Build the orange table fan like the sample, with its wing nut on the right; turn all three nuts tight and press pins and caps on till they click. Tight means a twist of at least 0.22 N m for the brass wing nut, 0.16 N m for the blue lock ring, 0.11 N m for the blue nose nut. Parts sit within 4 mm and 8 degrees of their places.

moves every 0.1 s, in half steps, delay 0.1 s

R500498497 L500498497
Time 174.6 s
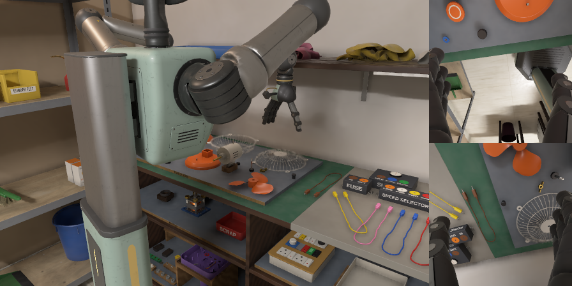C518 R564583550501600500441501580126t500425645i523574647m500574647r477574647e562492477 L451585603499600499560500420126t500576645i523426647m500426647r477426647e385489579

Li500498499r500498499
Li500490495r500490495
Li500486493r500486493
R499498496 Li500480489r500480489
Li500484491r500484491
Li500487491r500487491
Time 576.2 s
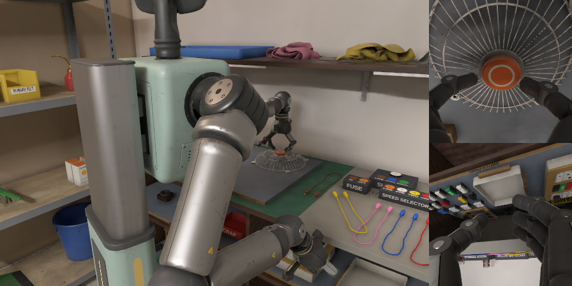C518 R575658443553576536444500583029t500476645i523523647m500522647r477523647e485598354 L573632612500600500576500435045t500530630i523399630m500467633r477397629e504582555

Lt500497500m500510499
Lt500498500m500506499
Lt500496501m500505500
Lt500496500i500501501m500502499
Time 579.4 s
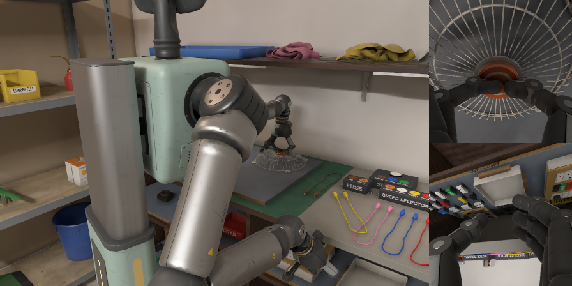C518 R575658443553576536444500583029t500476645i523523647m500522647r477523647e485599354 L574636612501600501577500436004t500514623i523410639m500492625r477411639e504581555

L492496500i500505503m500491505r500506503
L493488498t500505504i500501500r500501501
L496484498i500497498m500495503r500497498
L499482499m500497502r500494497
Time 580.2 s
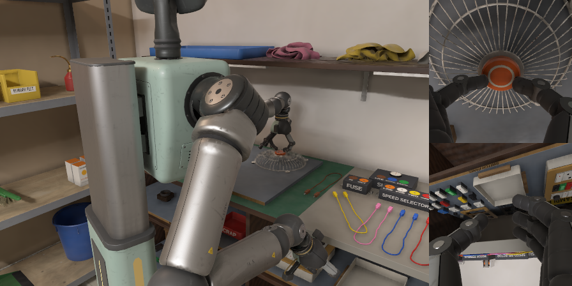C518 R575658443553576536444500583029t500476645i523523647m500522647r477523647e485598354 L573632612500600500577500436032t500525631i523405636m500476634r477405636e504582555

hold
hold
hold
L497502500
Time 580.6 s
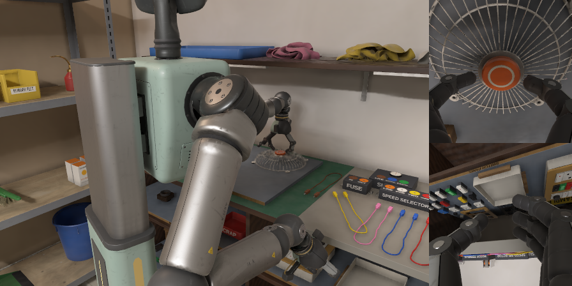C518 R575658443553576536444500583029t500476645i523523647m500522647r477523647e485598354 L573632612500600500577500436057t500537635i523398629m500463637r477397629e504581555

L497506500
L497510497t500501500
L497512497500502500500t500499498m500502498
L497512497t500494493m500505493
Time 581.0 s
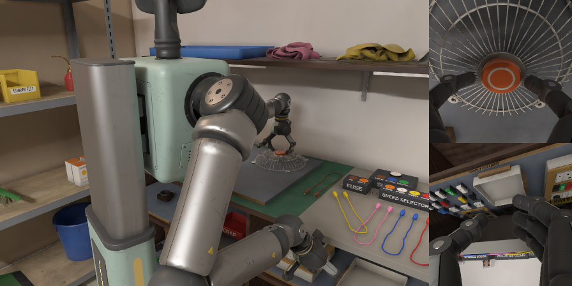C518 R575658443553576536444500583029t500476645i523523647m500522647r477523647e485598354 L573635612500600500576500435057t500538635i523398629m500463637r477397629e504582555

L499508499t500490494m500508494
L497506500t500489495m500510495
L497502500t500495500m500511499
L497502500t500501503i500501501m500505498r500501501
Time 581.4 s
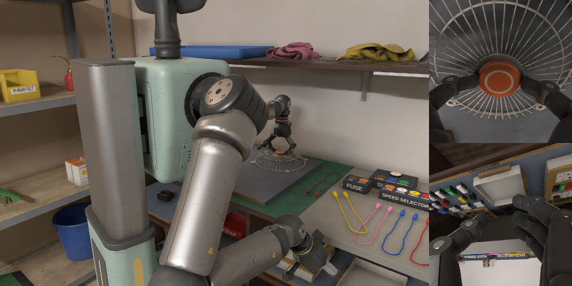C518 R575658443553576536444500583029t500476645i523523647m500522647r477523647e485598354 L573636612500600500576500435047t500533630i523398629m500468632r477397629e504582555

Lt500494501i500505504m500514495r500503503
L497504500t500486498i500506505m500522490r500506505
Lt500483496i500506505m500524489r500508506
Lt500484495i500506505r500507505
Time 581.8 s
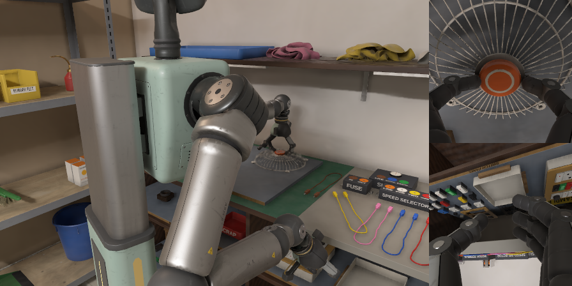C518 R575658443553576536444500583029t500476645i523523647m500522647r477523647e485598354 L573635612501600500576500435047t500534633i523403633m500470631r477403634e504582555

Lt500483491i500506505r500506505
Li500507505r500507504
L497506497t500482490i500506504m500524489r500507504
Li500503502m500525488r500506504
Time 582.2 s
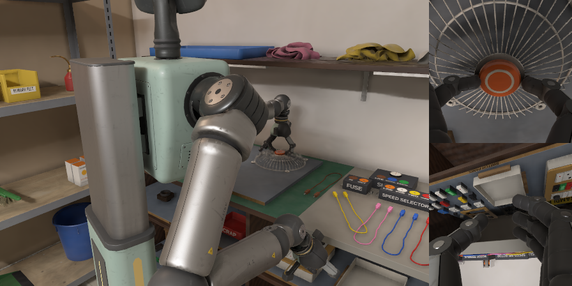C518 R575658443553576536444500583029t500476645i523523647m500522647r477523647e485599354 L573636612500600500576500435047t500535632i523410639m500470631r477411640e504582555

Li500504502m500525489r500507504
Li500504503r500507504
Lr500505503
L496500498t500481491i500504502r500504502
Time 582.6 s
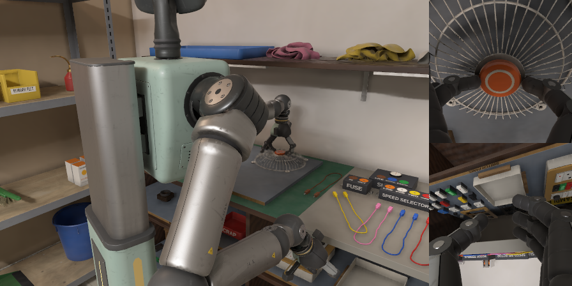C518 R575658443553576536444500583029t500476645i523523647m500522647r477523647e485598354 L573636612500600501576500435047t500535632i523413641m500470630r477416642e504582555

L497494500i500499499r500504502
L497486500i500497498r500503501
L499476499t500485492i500501500m500524488r500503501
L499466499t500485493r500503501
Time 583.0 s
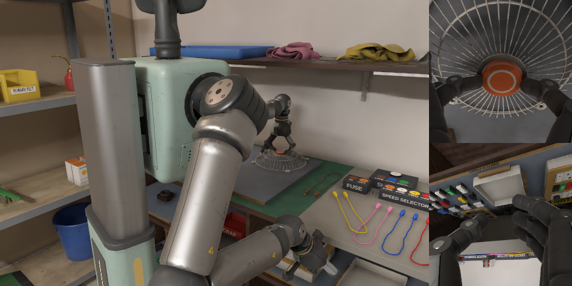C518 R575658443553576536444500583029t500476645i523523647m500522647r477523647e485598354 L573634612500600500576500435042t500532630i523413641m500473630r477419644e504582555

L499462499i500503501r500504502
L499468501i500503502
L497478500i500504502
L499488499
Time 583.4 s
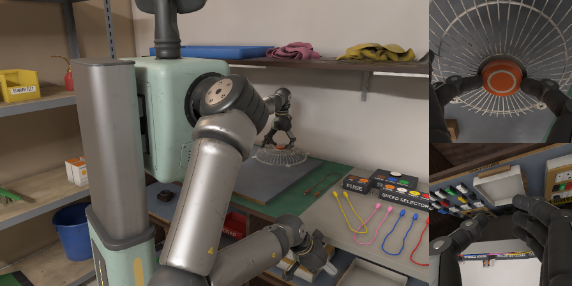C518 R575658443553576536444500583029t500476645i523523647m500522647r477523647e485598354 L574628612500600500576500435042t500532630i523417643m500473630r477420644e504581556

L499494499i500502501m500524487
hold
Li500502501
R499498493499500501500 L495496494501502499500
R500496473497500506500 L486492475505504493500
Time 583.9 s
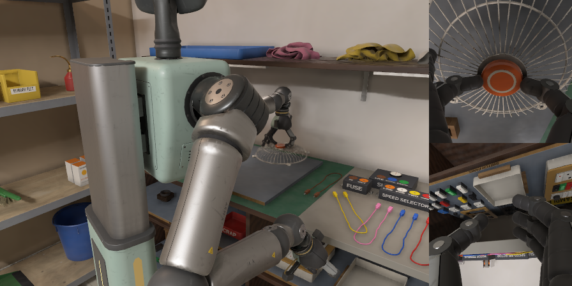C518 R575658443553576536444500583029t500476645i523523647m500522647r477523647e485598354 L574627612500600500576500435042t500532630i523419644m500473631r477421645e504580556

R504494451494500508500 L475486455508504488500
R505492428491500511500 L466480433511506485500
R505490417491500514500 L461476422514508482500
R506490408489500518500 L456476413515510481500e432586446
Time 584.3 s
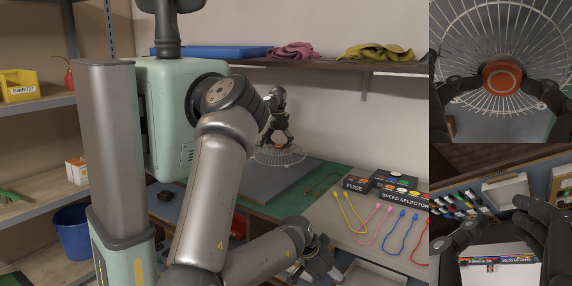C518 R575657431548582532444501583029t500476645i523523647m500522647r477523647e494587342 L568624601509599507573498432042t500532630i523419644m500473631r477421645e492600548

R509488397488500519500e560428448 L452474403517510477500e423582443
R512484394486500521500e530458473 L449472400518510475500e416570450
R512478397486500521500e513484491 L447470397519512477500e410558461
R521464413486500518500e528502498 L448470399521512478500e406546472
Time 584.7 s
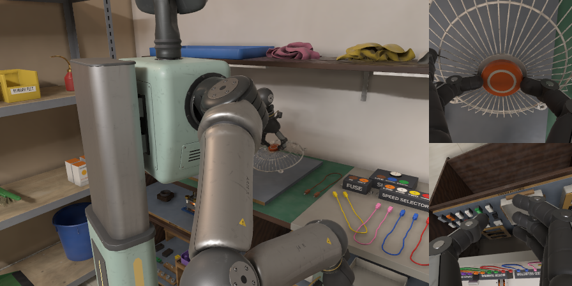C518 R577655412538589526443500582029t500476645i523523647m500523647r477523647e501577335 L560619583525595517568496427042t500532630i523419644m500473631r477421645e479613539

R533444435488500516500e563492491 L451472399521510478500
R543428461489502515500e603458479 L451472399522510477500
R544420492492502512500e625432480 L451472399522510477500
R538424530492500510500e640428494 L454476412519510482500
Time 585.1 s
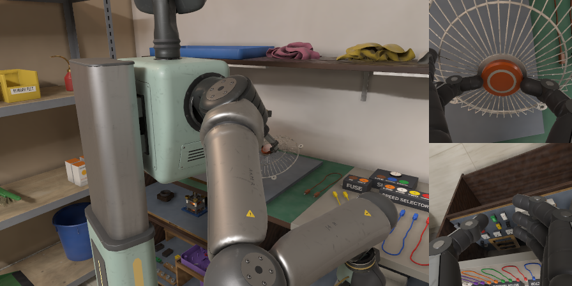C518 R585642397526595517443500582029t500476645i523523647m500522647r477523647e519569331 L548612558544584531560498420042t500532630i523419644m500473631r477421645e451620541

R527436565492500510500 L466482436515508487500
R519444589494500508500 L482488462508504490500
R513450600494500508500 L494494484t500485494m500524486
R510454597495500507500 L499498499
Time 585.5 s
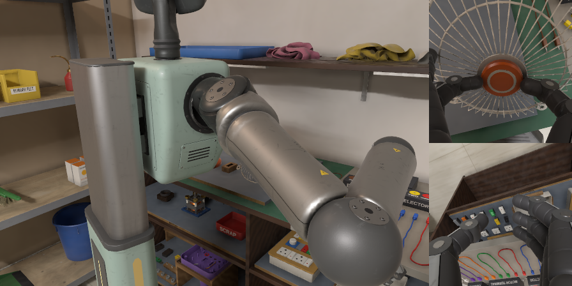C518 R590629411520597513443501582029t500476645i523523647m500522647r477523647e553551337 L542609546553577536556500417042t500532630i523419644m500473631r477421645e443616549

R509456590495500507500
R507456588495500507500e606368601
R508454595495500507500
R510450602497500508500
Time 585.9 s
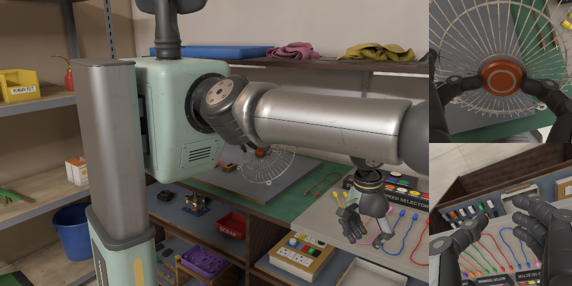C518 R593620430514599508443501582029t500476645i523523647m500523647r477523647e577523359 L543609546553577536556500417042t500532630i523419644m500473631r477421645e443617549

R508452607497500508500
R508452601498500507500
R505462579497498506500
R503472554498498504500e508456568
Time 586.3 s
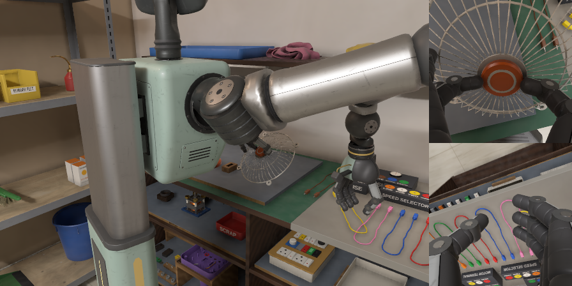C518 R595610452509599505444501583029t500476645i523523647m500523647r477523647e586507383 L543609546553577536556500417042t500532630i523419644m500473631r477421645e443616549

R500486527
L497498497
hold
Lt500486494m500525485
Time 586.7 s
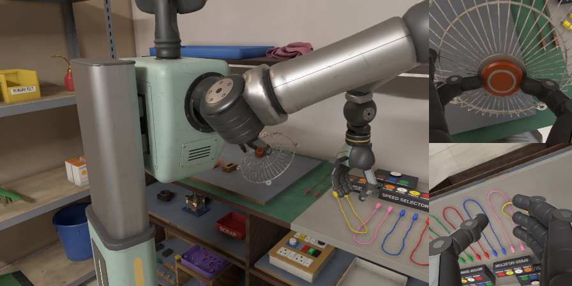C518 R595608457507600504443501582029t500476645i523523647m500523647r477523647e586504387 L542609546553577536556500417042t500532630i523419644m500473631r477421645e443616549

hold
hold
R496496501
hold
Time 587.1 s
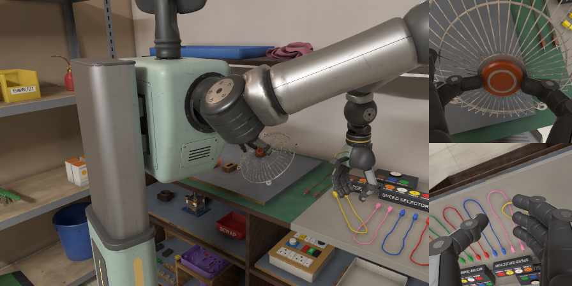C518 R595608457507600505443500582029t500476645i523523647m500523647r477523647e586504387 L543609546553577536556500417042t500532630i523419644m500473631r477421645e443616549

hold
hold
B496499500
B486496502
B472493503
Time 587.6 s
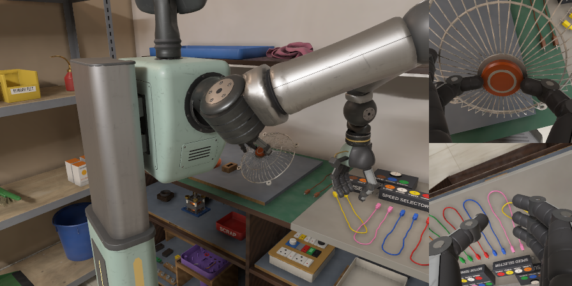C518 R595608457507600505443500582029t500476645i523523647m500523647r477523647e584503385 L542609545553577536556500417042t500532630i523419644m500473631r477421645e441616547

B459490505
B449488506
B444486506
B441485506
